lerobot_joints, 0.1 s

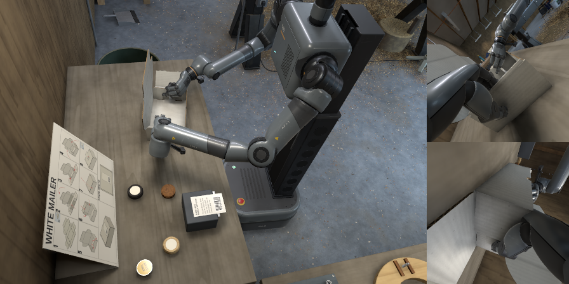R joints -7 33 -30 109 25 -14 -74, 559 -165 51, 90 -11 -42, 12 99 1, 0, tips 15 36 123, 24 49 124, 6 45 64, -14 43 56. L joints 33 30 -28 73 102 -71 -90, 574 66 56, 11 -45 -89, 18 89 -43, 36, tips 17 -21 123, 26 -73 125, 6 -74 124, -15 -70 121. Torso joints 710. Base. Camera 580 927 1105, -16 -59 -79, -99 13 10
{"right_j1.pos": -7.0, "right_j2.pos": 33.3, "right_j3.pos": -29.9, "right_j4.pos": 108.5, "right_j5.pos": 24.9, "right_j6.pos": -13.9, "right_j7.pos": -74.1, "right_grip.pos": 0, "right_thumb_x.pos": 14.5, "right_thumb_y.pos": 35.8, "right_thumb_z.pos": 123.0, "right_index_x.pos": 23.6, "right_index_y.pos": 48.7, "right_index_z.pos": 124.2, "right_middle_x.pos": 5.6, "right_middle_y.pos": 44.7, "right_middle_z.pos": 63.8, "right_ring_x.pos": -13.6, "right_ring_y.pos": 42.9, "right_ring_z.pos": 56.3, "left_j1.pos": 33.0, "left_j2.pos": 29.8, "left_j3.pos": -28.5, "left_j4.pos": 72.9, "left_j5.pos": 101.9, "left_j6.pos": -70.7, "left_j7.pos": -89.8, "left_grip.pos": 37, "left_thumb_x.pos": 16.9, "left_thumb_y.pos": -21.4, "left_thumb_z.pos": 123.4, "left_index_x.pos": 25.9, "left_index_y.pos": -72.8, "left_index_z.pos": 124.8, "left_middle_x.pos": 5.6, "left_middle_y.pos": -74.0, "left_middle_z.pos": 124.2, "left_ring_x.pos": -14.6, "left_ring_y.pos": -69.6, "left_ring_z.pos": 120.9, "t1.pos": 710.4, "forward.pos": 0.0, "left.pos": 0.0, "turn_left.pos": 0.0}

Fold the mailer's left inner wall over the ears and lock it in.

{"right_j1.pos": -6.8, "right_j2.pos": 32.7, "right_j3.pos": -30.9, "right_j4.pos": 105.0, "right_j5.pos": 24.6, "right_j6.pos": -9.8, "right_j7.pos": -76.2, "right_grip.pos": 0, "right_thumb_x.pos": 19.6, "right_thumb_y.pos": 60.7, "right_thumb_z.pos": 112.9, "right_index_x.pos": 21.7, "right_index_y.pos": 26.0, "right_index_z.pos": 111.4, "right_middle_x.pos": 5.6, "right_middle_y.pos": 44.8, "right_middle_z.pos": 63.8, "right_ring_x.pos": -13.5, "right_ring_y.pos": 42.9, "right_ring_z.pos": 56.2, "left_j1.pos": 30.9, "left_j2.pos": 30.8, "left_j3.pos": -29.8, "left_j4.pos": 77.4, "left_j5.pos": 97.3, "left_j6.pos": -65.8, "left_j7.pos": -90.8, "left_grip.pos": 29, "left_thumb_x.pos": 16.2, "left_thumb_y.pos": -25.6, "left_thumb_z.pos": 122.6, "left_index_x.pos": 25.9, "left_index_y.pos": -68.4, "left_index_z.pos": 123.8, "left_middle_x.pos": 5.6, "left_middle_y.pos": -71.0, "left_middle_z.pos": 124.2, "left_ring_x.pos": -14.6, "left_ring_y.pos": -67.7, "left_ring_z.pos": 120.9, "t1.pos": 709.4, "forward.pos": 0.0, "left.pos": 0.0, "turn_left.pos": 0.0}
